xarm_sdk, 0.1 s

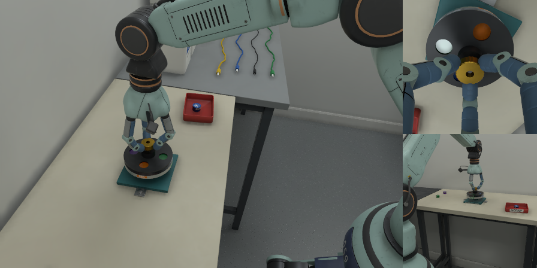R 552 -60 93, 1 0 -100, 99 -11 1, 23, tips 0 -20 146, 17 9 146, -17 10 146. Camera 392 411 547, 7 -76 -65, -98 -16 8
arm.set_servo_cartesian([552.0, -60.3, 93.2, 179.6, 0.0, 83.5])
arm.set_gripper_position(137)
arm.move_thumb(0.0, -19.8, 145.7)
arm.move_index(16.6, 9.3, 145.9)
arm.move_middle(-16.7, 9.9, 145.8)

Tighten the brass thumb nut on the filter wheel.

arm.set_servo_cartesian([552.0, -60.4, 94.2, 179.6, 0.0, 58.0])
arm.set_gripper_position(49)
arm.move_thumb(0.0, -6.0, 139.6)
arm.move_index(-2.7, 0.7, 135.8)
arm.move_middle(0.9, -1.5, 135.6)
